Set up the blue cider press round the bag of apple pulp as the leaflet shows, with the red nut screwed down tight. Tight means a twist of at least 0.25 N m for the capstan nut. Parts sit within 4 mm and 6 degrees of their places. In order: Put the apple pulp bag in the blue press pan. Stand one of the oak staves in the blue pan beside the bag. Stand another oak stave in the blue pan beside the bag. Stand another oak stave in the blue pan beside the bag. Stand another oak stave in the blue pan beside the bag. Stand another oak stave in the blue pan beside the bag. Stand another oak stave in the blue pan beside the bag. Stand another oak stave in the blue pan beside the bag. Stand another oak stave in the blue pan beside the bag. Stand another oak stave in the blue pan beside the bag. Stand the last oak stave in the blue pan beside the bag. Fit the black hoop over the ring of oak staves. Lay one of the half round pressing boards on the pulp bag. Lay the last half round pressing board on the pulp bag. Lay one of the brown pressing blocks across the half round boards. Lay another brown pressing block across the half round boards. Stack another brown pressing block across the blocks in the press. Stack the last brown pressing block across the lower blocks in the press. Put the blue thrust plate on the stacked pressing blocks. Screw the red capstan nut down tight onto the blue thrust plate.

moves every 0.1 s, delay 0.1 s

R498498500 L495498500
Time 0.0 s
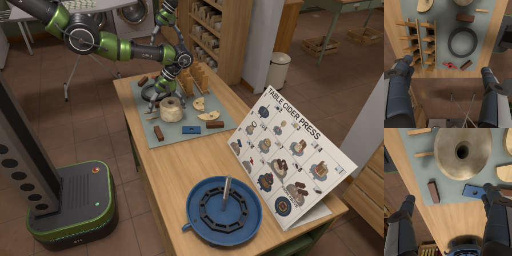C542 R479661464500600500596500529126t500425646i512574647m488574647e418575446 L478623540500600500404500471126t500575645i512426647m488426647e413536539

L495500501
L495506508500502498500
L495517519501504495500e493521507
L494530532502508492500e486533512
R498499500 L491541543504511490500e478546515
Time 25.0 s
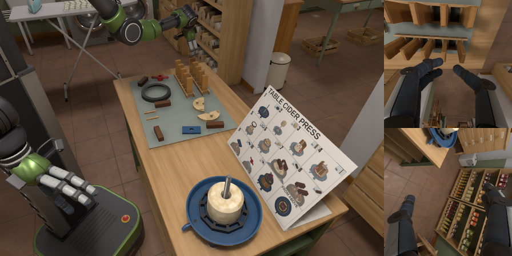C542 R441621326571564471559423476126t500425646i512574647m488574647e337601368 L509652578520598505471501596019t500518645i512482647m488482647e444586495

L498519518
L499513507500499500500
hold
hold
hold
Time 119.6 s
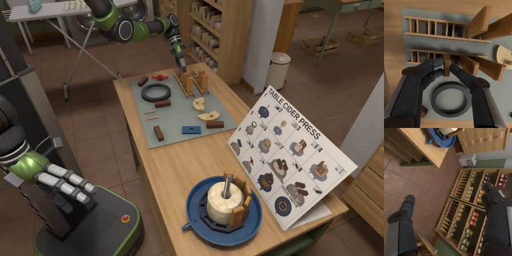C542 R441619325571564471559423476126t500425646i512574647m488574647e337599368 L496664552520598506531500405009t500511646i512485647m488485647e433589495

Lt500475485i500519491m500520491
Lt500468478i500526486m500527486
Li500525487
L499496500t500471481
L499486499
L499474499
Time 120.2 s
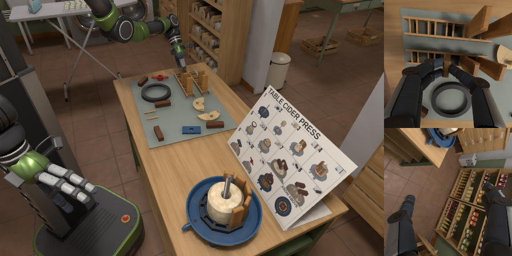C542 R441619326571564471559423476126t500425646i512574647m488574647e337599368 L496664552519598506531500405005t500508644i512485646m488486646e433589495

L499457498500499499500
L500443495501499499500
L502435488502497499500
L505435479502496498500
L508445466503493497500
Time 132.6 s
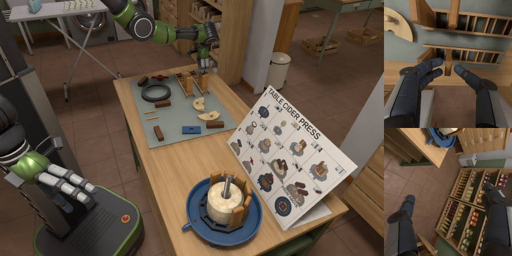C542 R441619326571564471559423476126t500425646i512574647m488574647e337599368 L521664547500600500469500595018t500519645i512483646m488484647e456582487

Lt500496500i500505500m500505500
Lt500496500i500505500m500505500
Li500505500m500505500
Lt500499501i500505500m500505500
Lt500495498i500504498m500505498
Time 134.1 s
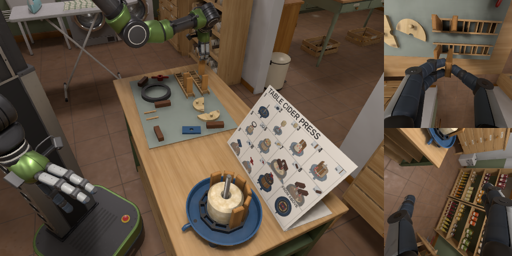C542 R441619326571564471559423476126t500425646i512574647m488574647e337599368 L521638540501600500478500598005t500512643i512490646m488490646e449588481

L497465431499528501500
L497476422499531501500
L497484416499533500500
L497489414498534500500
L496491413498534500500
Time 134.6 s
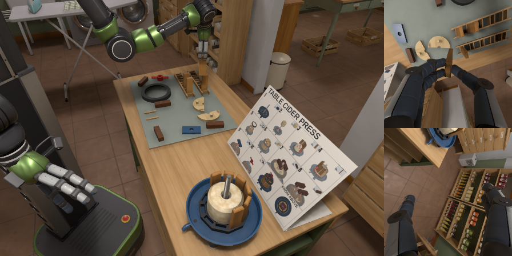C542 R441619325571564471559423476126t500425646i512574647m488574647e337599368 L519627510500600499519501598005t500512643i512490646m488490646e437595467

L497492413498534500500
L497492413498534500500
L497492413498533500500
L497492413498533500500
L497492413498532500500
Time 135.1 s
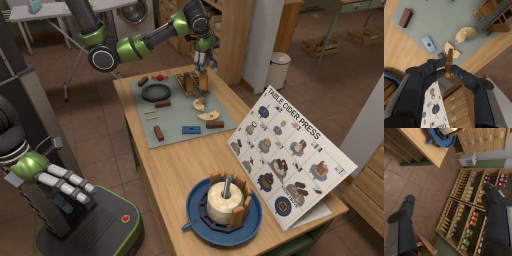C542 R441619325571564471559423476126t500425646i512574647m488574647e336599368 L518624475499600498561502579005t500512643i512490646m488490646e427599458

L498491413498532500500
L498491413498532500500
L498491413498532500500
L498491413498532500500t500473485m500526486
L497492413498532500500
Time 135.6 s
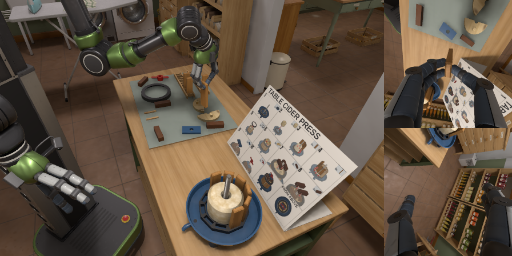C542 R441619325571564471559423476126t500425646i512574647m488574647e336599368 L517620440498600498590503544005t500512643i512490646m488490646e426599453

L497492413498532500500
L497492413498532501500
L498491412499533501500
L498491412499533501500
L498492413500534501500
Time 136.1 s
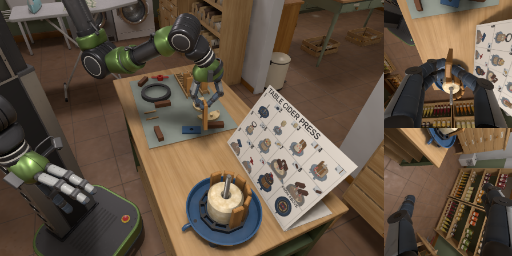C542 R441619325571564471559423476126t500425646i512574647m488574647e336599368 L515617405496600499600504501005t500512643i512490646m488490646e432597444

L498496414500534501500
L498502417500533501500
L498514426500529501500
L498526438500524500500
L498544453500518500500
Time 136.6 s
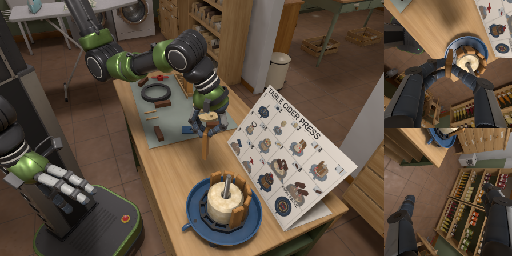C542 R441619325571564471559423476126t500425646i512574647m488574647e336599368 L515618376494600503592506462005t500512643i512490646m488490646e438592433

L498556467499513500500
L498561480499508500500
L499557490
L499548496
L499538500
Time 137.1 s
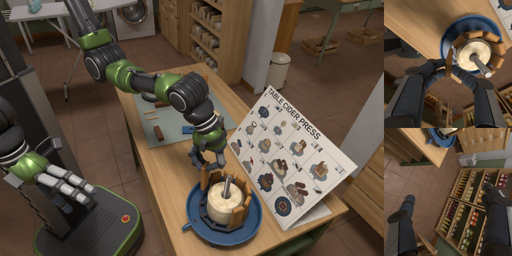C542 R441619325571564471559423476126t500425646i512574647m488574647e336599368 L514642364494600504585507448005t500512643i512490646m488490646e438591430

L499523501
L499511501
hold
Li500525486m500526485
hold
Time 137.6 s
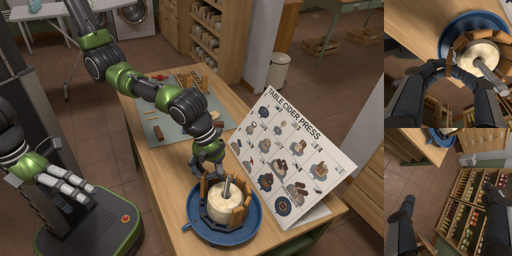C542 R441619325571564471559423476126t500425646i512574647m488574647e336599368 L514648364495600503585506448005t500512643i512490646m488490646e438591430

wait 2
L499499501500501500500
L500500500
L503503499501502501500
L506506498501503502500
L505511498
L503515499
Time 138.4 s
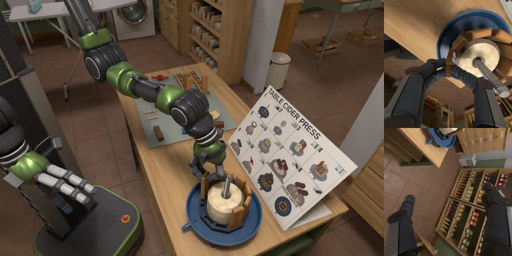C542 R441619325571564471559423476126t500425646i512574647m488574647e336599368 L515649364494600504584508446005t500512643i512490646m488490646e440590429

L501516500
L500515501500500500500
L500511501
hold
hold
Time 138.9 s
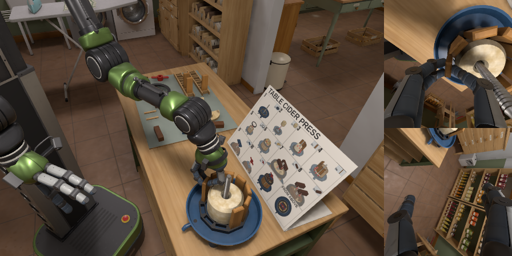C542 R441619325571564471559423476126t500425646i512574647m488574647e336599368 L516655364493600505583508445005t500512643i512490646m488490646e440590428

hold
L500500501t500480490i500519490m500521489
L500499501499500499500t500493497i500507497m500507497
L499499501499500498500t500501500i500499500m500499500
L499499501497500496500t500502500i500498500m500498500
L497499502496500494500t500503500i500497500m500497500
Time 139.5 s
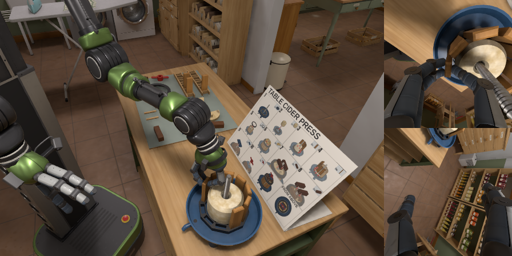C542 R441619325571564471559423476126t500425646i512574647m488574647e336599368 L516655364495600503583506445009t500514644i512487646m488488647e439591429

L496497502495500492500t500504500i500497500m500497500
L496488503496500493500t500513501i500487500m500486500
L497477503i500489500m500488500
L498471507498497498500t500507501
L498472515499493500500t500502501
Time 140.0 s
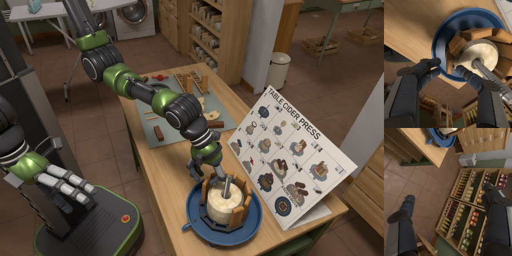C542 R441619325571564471559423476126t500425646i512574647m488574647e336599368 L515649365503600498584496446033t500526645i512476646m488476647e434594433

L497478534499485501500
L495484553498477501500
L494491570498470501500
L492496581497465501500
L492500586497463501500
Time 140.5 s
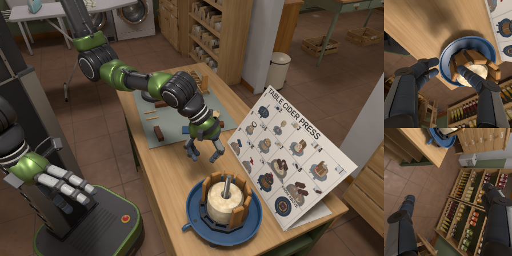C542 R441619325571564471559423476126t500425646i512574647m488574647e336599368 L514643382503600496595496469034t500526645i512475646m488475647e429597441

L492502588497462500500
L492503587497462500500
L492503587498461500500
L491503588498461500500
L491503588498462499500
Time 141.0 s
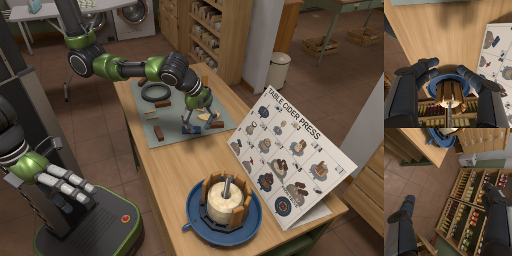C542 R441619325571564471559423476126t500425646i512574647m488574647e337599368 L511644420505600493596497527034t500526645i512475646m488475647e413600455

L491503588498462499500
L491503588497462499500
L491503588498462499500
L491504588498462498500
L491504587499462498500
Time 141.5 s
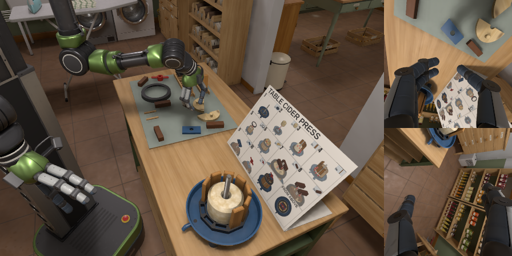C542 R441619325571564471559423476126t500425646i512574647m488574647e337599368 L509645456511599492569498573034t500526645i512475646m488475647e406600457

L491504587499462498500
L491503587499463498500
L491503588499463498500
L491504588500463498500
L492504588500463498500
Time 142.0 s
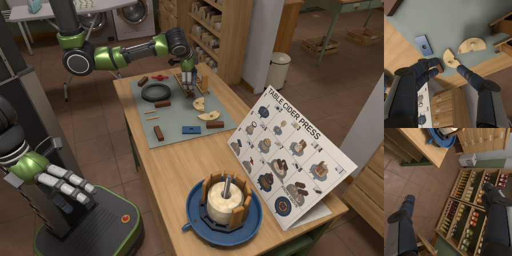C542 R441619325571564471559423476126t500425646i512574647m488574647e337599368 L506647491517598496523500597034t500526645i512475646m488475647e409600457

L492506586500463498500
L492507584500464498500
L493512573501469498500
L494516559501475499500
L495520538501484499500
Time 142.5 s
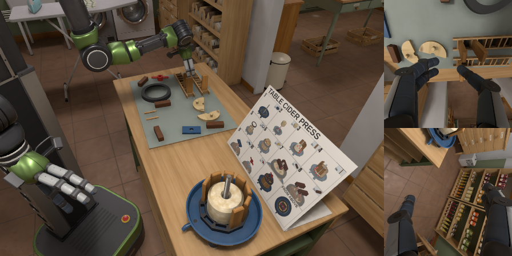C542 R441619325571564471559423476126t500425646i512574647m488574647e337599368 L505650521520598503480501598034t500526645i512475646m488475647e419600462

L497521521501491499500
L498516508
L499508503501498500500
hold
hold
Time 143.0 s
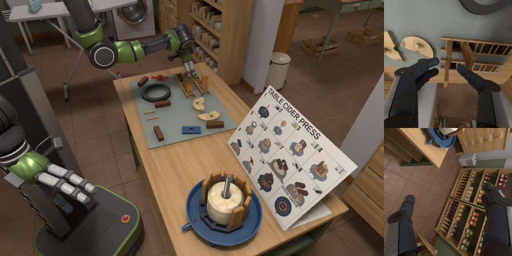C542 R441619325571564471559423476126t500425646i512574647m488574647e337599368 L504657528520598506469500595034t500526645i512475646m488475647e423599466

hold
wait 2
L498506500t500495500i500504500m500505500
L498512501
L498517501t500495500i500504500m500505500
L498517501t500495500i500504500m500505500
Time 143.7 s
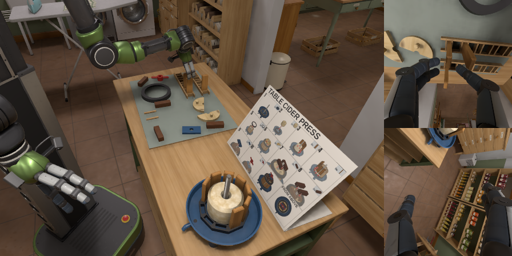C542 R441619325571564471559423476126t500425646i512574647m488574647e337599368 L504659528519598507469500595027t500522645i512478646m488478647e424599466

L498513500t500495500i500504500m500505500
L498509500t500495500i500504500m500505500
Lt500495500i500504500m500505500
Lt500495500i500504500m500505500
Lt500495500i500504500m500505500
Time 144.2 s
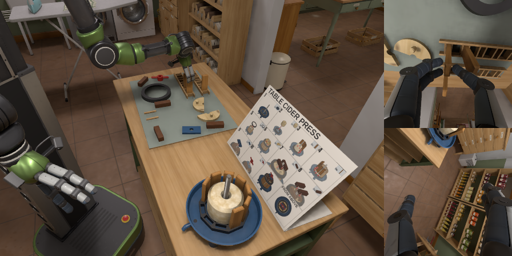C542 R441619325571564471559423476126t500425646i512574647m488574647e337599368 L504664529519598507469500595014t500515645i512483646m488485647e424599466

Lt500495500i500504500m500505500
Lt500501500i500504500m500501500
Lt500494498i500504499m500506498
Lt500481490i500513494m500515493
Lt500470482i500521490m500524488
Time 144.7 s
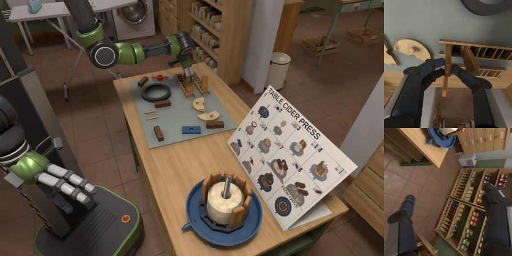C542 R441619325571564471559423476126t500425646i512574647m488574647e337599368 L504664529519598507469500595007t500512645i512487646m488488647e424599466

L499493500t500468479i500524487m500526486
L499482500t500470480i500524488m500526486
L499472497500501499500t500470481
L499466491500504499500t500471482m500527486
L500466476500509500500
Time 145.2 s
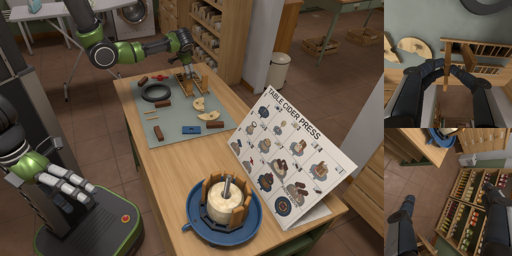C542 R441619325571564471559423476126t500425646i512574647m488574647e337599368 L504659528520598506469500595005t500510644i512487646m488488647e423599466

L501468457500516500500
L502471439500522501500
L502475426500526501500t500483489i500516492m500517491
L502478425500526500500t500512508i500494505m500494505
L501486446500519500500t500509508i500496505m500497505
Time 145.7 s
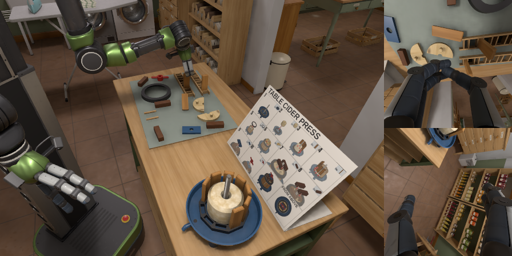C542 R441619325571564471559423476126t500425646i512574647m488574647e337599368 L505646505520598501498499600000t500498639i512496643m488498643e413600459

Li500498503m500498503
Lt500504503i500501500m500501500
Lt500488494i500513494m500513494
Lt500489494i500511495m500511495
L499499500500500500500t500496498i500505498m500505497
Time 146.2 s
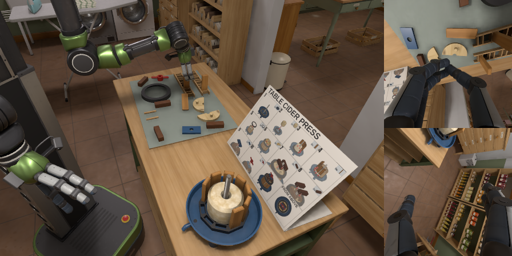C542 R441619325571564471559423476126t500425646i512574647m488574647e337599368 L505644498520598499507499600000t500502643i512496645m488498646e410600458

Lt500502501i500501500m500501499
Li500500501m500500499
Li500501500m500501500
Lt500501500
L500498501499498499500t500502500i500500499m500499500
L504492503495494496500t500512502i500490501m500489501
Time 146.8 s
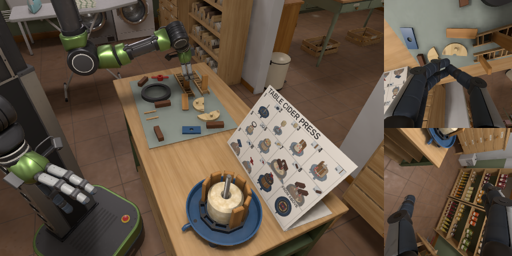C542 R441619325571564471559423476126t500425646i512574647m488574647e337599368 L505644497520598500507499600000t500504644i512495646m488497647e410600458

L509488505490487491500t500525502i500479501m500476501
L516486507485479485500t500529501i500473500m500472500
L520488509481472480500i500479500m500478500
L522490510479467477500
L522492511479464475500t500503500i500495500m500495500
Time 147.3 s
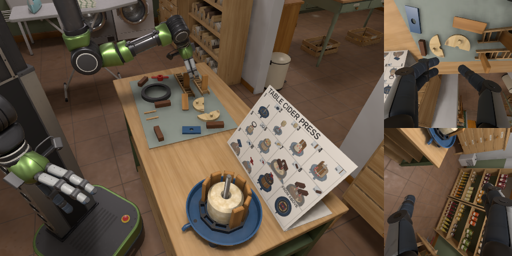C542 R441619325571564471559423476126t500425646i512574647m488574647e337599368 L511640499538592490484517597046t500533645i512470647m488469647e413600459

L521492512480463474500
L519493513481463475500
L517493514482463476500
L514493515483463477500
L511494516483463478500
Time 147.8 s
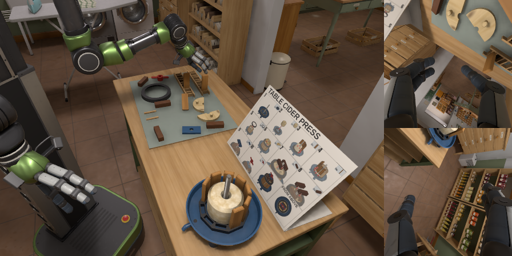C542 R441619325571564471559423476126t500425646i512574647m488574647e337599368 L521637504571570495452553570051t500534646i512467647m488466647e412600459

L508494516483464479500
L505495517483465481500
L503495517483466483500
L501496517484466484500
L499498517483466485500
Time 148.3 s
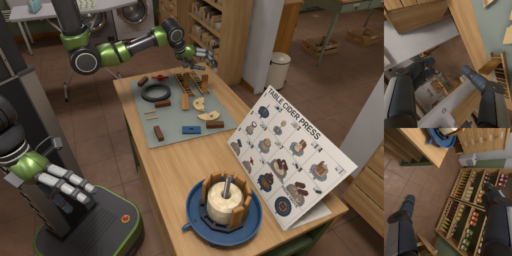C542 R441619325571564471559423476126t500425646i512574647m488574647e337599368 L524634512584551520445580526051t500534646i512467647m488466647e410600458

L497500517483467486500
L495501517483467487500
L493503516482468488500
L492504515482468488500
L490506515482468488500
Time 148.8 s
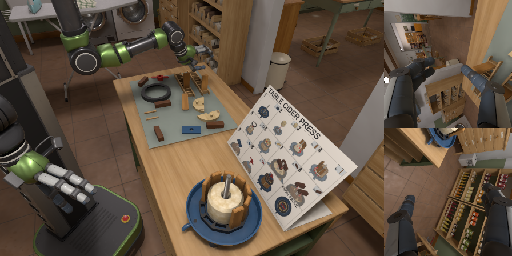C542 R441619325571564471559423476126t500425646i512574647m488574647e337599368 L523635519576544547459590482051t500534646i512467647m488466647e410600458

L489508514482467488500
L488510513482467488500
L487512512482467488500
L486513511482467488500
L485515510482466488500
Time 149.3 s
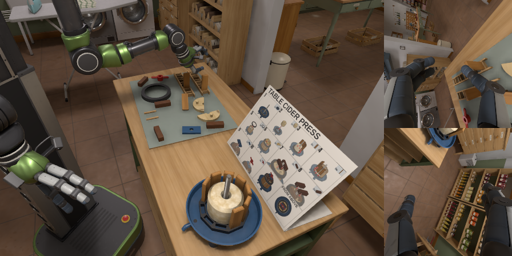C542 R441619325571564471559423476126t500425646i512574647m488574647e337599368 L519639525557548567491584447051t500534646i512467647m488466647e411600459

L484517508481465489500
L483518506480464489500
L483520504478463490500
L483521502477463490500
L483522500476462491500
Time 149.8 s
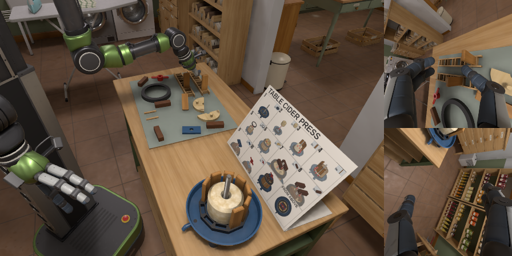C542 R441619325571564471559423476126t500425646i512574647m488574647e337599368 L512646528529561573534565432051t500534646i512467647m488466647e413600460

L482522498475461492500
L483522495474460492500
L484521493472459492500
L485521491471459491500
L485521489471459490500
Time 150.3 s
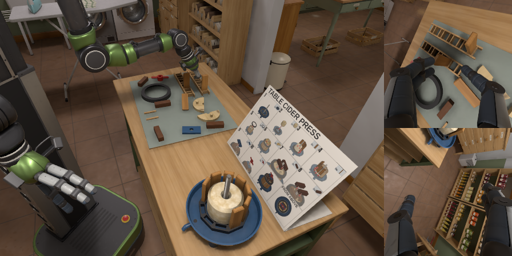C542 R441619325571564471559423476126t500425646i512574647m488574647e337599368 L505656527500584554576535445051t500534646i512467647m488466647e417600463

L486522488470459489500
L487522486471460488500
L487523486472462487500
L488524487476467488500
L491525490482476490500
